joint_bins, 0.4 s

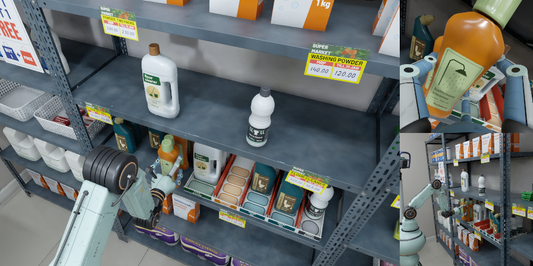R joints -1 39 130 -5 -84 92, 602 29 187, 99 10 1, 10 -99 -2, 91, tips 0 -62 147, 43 24 148, -44 24 147. Torso joints 313. Base. Camera -39 -378 1071, 66 30 -69, 41 -91 0

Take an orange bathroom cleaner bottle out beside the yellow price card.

82 138 112 173 134 120 137 128 128 128 128 128 128 128 128 128 128 128 128 128
